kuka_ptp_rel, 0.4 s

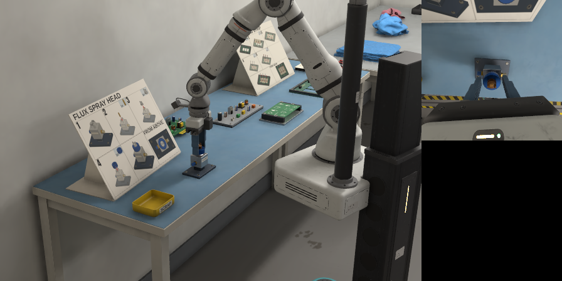R joints -39 28 118 0 34 -168, 417 290 86, 0 0 -100, 45 -90 0, 47. Torso joints 486. Camera -1068 1532 918, 70 -61 -38, -66 -75 0

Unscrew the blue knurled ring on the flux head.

PTP_REL {A1 -0.08, A2 -0.08, A3 0.05, A4 -0.34, A5 -0.06, A6 40.67}
